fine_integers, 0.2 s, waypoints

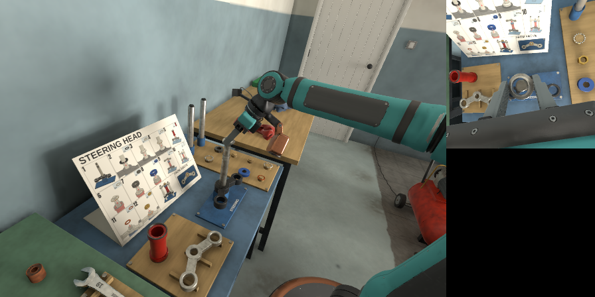R 594 102 272, 38 33 -86, 51 -85 -10, 40. Camera 124 575 642, 61 -59 -52, -64 -76 11
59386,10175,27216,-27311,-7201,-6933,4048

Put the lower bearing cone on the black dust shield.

59272,10384,25414,-27314,-7201,-6932,3050
